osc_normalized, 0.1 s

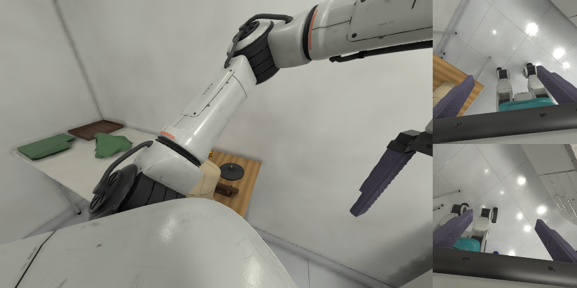R 344 -275 375, 0 0 -100, 0 -100 0, 128. L 365 75 364, 0 0 -100, 0 -100 0, 128. Base. Head 70 30. Camera 101 85 566, 29 81 -50, 94 -34 0

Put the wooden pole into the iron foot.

[0.000, 0.000, 0.000, 0.000, 0.000, 0.000, -1.00, 0.003, 0.045, -0.019, 0.013, -0.005, 0.042, -0.37, 0.000, 0.000, 0.000, 0.000, 0.000]
